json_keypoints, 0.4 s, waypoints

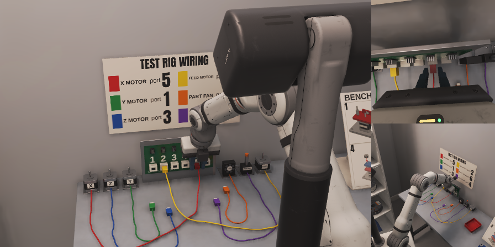R 623 360 916, 37 13 -92, 33 -94 -1, 24. Camera -502 225 1597, 89 14 -43, 15 -99 -1
{"arm": {"points": [579.4, 343.9, 1026.8, 616.2, 380.7, 916.4, 630.7, 339.4, 916.2]}}

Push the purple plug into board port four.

{"arm": {"points": [521.8, 315.1, 1062.7, 558.6, 350.7, 952.0, 572.8, 309.3, 952.0]}}
